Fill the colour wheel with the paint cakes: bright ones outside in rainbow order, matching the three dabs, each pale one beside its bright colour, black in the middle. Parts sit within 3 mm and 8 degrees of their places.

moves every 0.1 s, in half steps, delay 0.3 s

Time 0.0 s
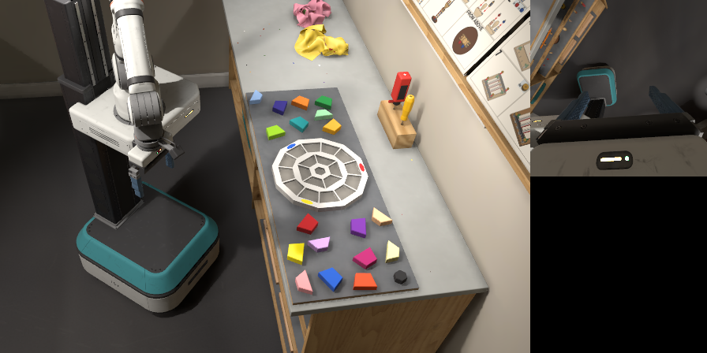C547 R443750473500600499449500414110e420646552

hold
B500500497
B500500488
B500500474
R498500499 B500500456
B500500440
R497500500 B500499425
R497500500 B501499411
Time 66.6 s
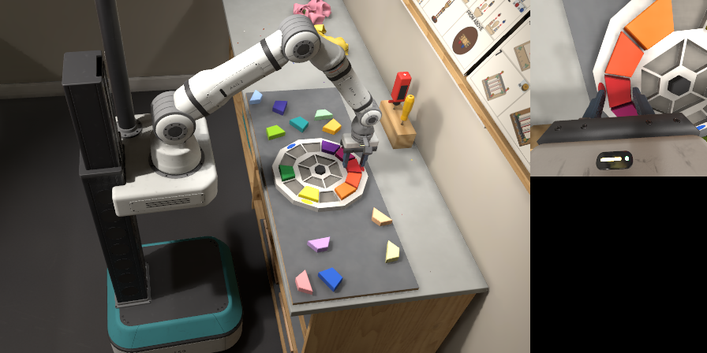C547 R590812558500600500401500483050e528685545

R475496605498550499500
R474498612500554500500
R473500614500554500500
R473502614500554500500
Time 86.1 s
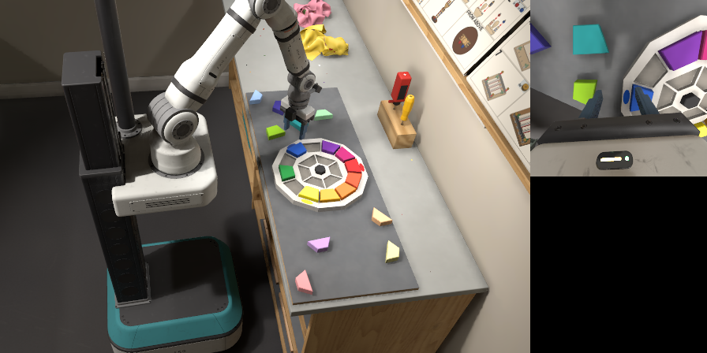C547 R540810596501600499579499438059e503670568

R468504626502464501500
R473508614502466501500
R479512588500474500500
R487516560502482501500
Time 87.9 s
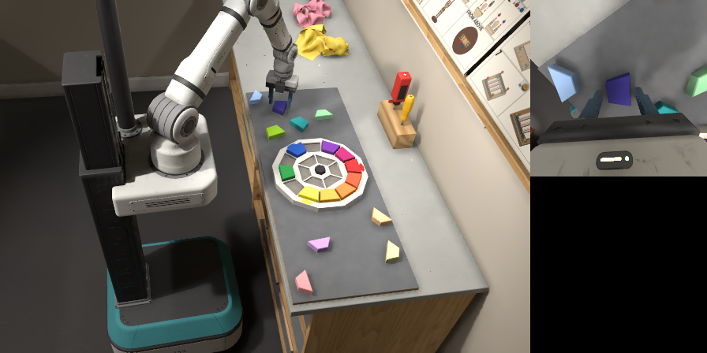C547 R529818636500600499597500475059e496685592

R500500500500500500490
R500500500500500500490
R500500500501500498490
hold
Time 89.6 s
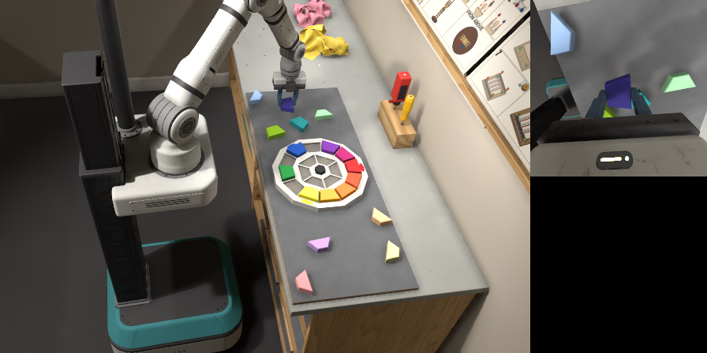C547 R537807621501600499596500529044e498675580

R551498401499396502500
R550498403499398502500
R547500409500402500500
R542502418500412500500
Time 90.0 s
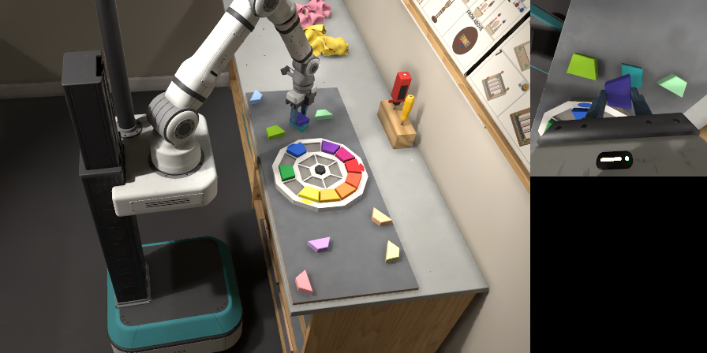C547 R547807601500600499553501585044e505672569

R532506435500432500500
R522510456500452500500
R511510475500472500500
R505508488
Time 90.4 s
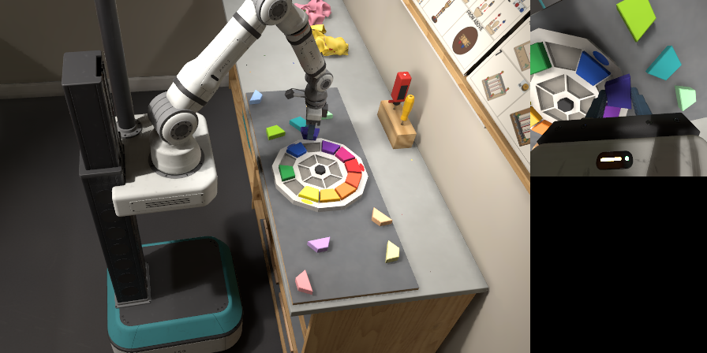C547 R556808585500600499495501600044e510672560

R503504497498496499500
hold
R499500502500500500500
hold
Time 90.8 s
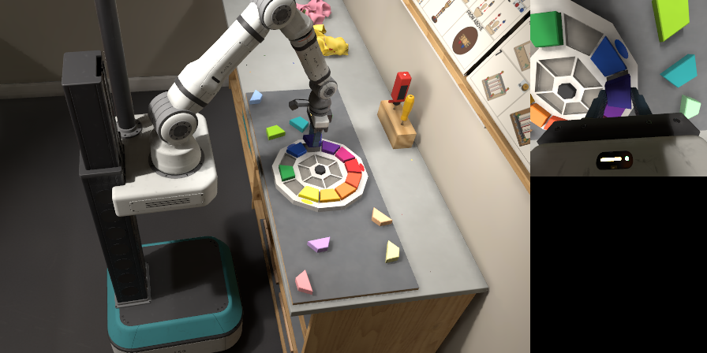C547 R558809581500600499483501599044e512672559

hold
R500498500
R500506500
R501518498
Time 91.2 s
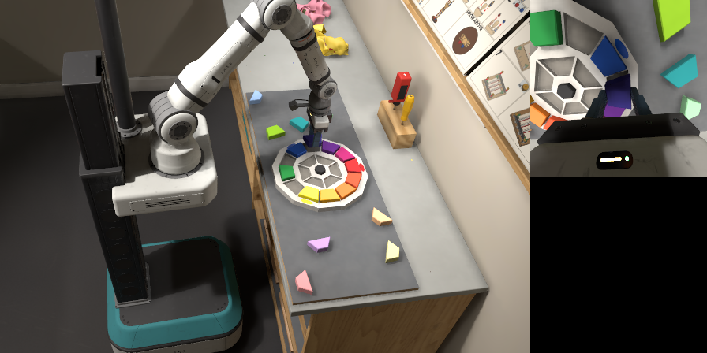C547 R558810581501600499483501598044e512673559

R498528499
R498530499
R498524499500500500510
R500514500500500500506
R500506500
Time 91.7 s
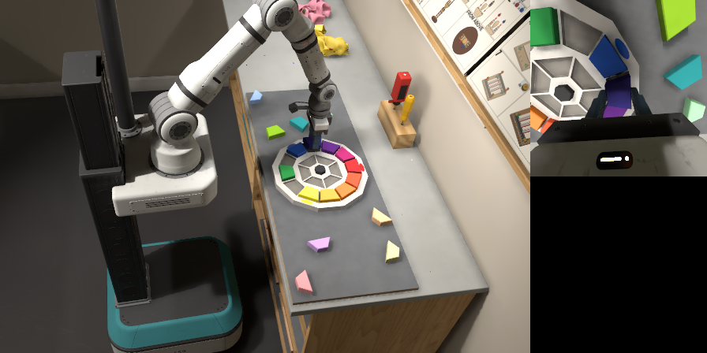C547 R558814581500600499483501598044e515676560

hold
hold
hold
hold
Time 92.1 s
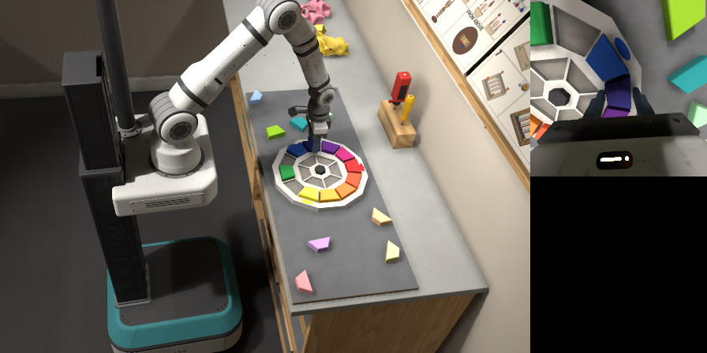C547 R558816581500600499483501598050e516677561

hold
R500484500
R500468503500502500500
R496464520500516500500
R487474542500536500509
R478486577500562500500
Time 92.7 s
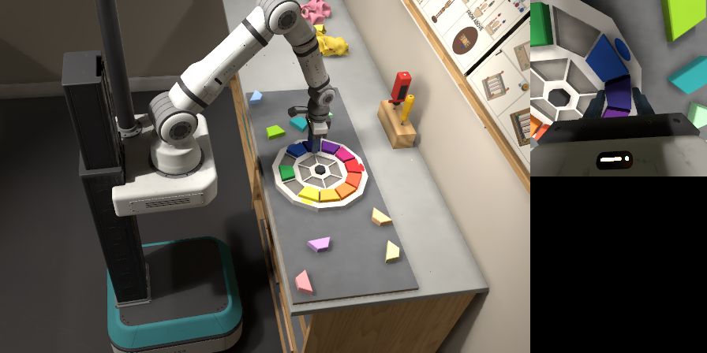C547 R558816581500600499483501598050e515677560

R472492600498582499500
R467498612498590499500
R469506606501588498500
R475512584501572498500
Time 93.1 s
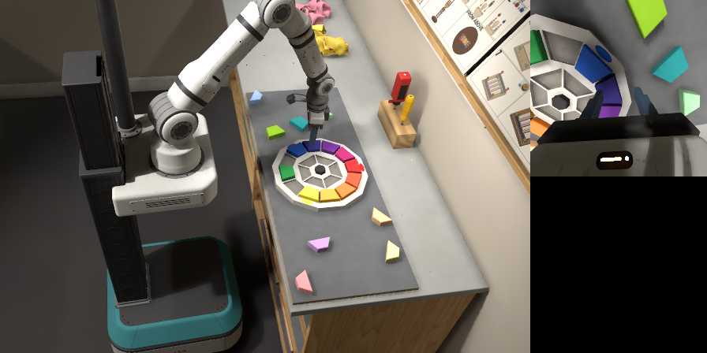C547 R555810592500600499513501599059e509674567

R483516557500552500500
R489516531500528500500
R497512513503512500500
R499506504
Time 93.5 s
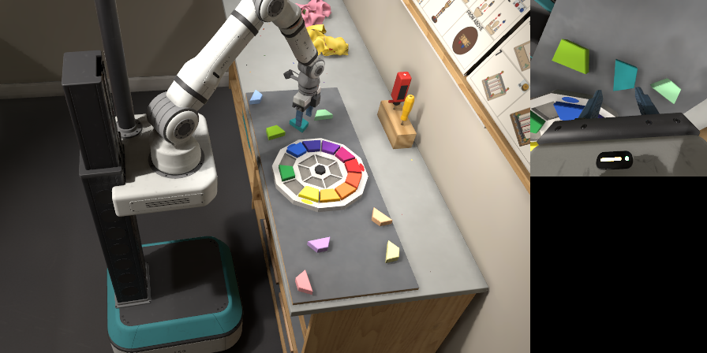C547 R549811611501600498563501577059e506679577

R500502500
hold
hold
R501514498
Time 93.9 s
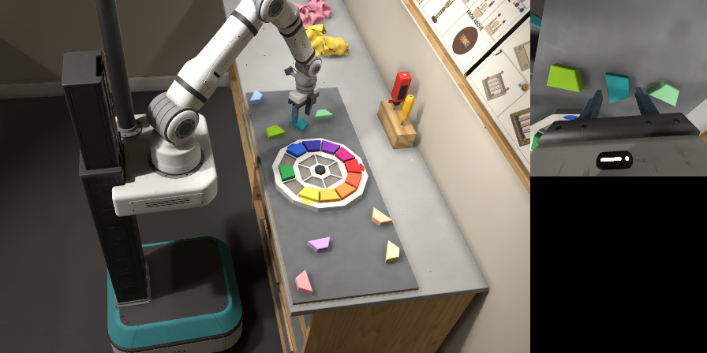C547 R548813614501600499570500571059e506680578

R501528498
R501532498
R500522500500500500460
R498512499500500500460
